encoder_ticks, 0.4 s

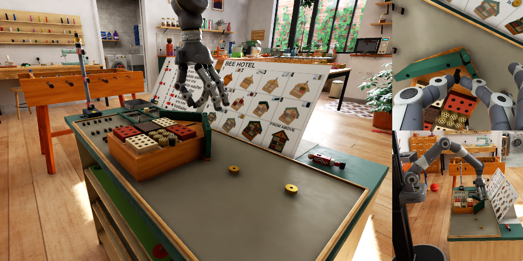R joints -15 44 -1 88 -18 56 78, 663 137 154, 2 -5 -100, 24 -97 6, 7, tips 0 -17 175, 30 94 176, 0 13 177, -30 94 176. Torso joints 767. Camera 186 -328 309, 67 65 -36, 69 -72 0
1874,2549,2031,3048,1847,2681,2931,7,0,-17,175,30,94,176,0,13,177,-30,94,176,767

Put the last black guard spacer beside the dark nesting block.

1815,2475,2055,3192,1848,2601,2941,0,0,-10,172,30,94,176,0,2,172,-30,94,176,767
